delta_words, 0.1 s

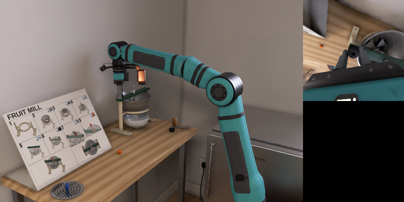R -151 487 1564, 0 100 1, 0 -1 100, 35. Camera 689, 0 31 95, 100 -1 0

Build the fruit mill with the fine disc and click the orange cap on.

R away 1 ccw 35 open 8
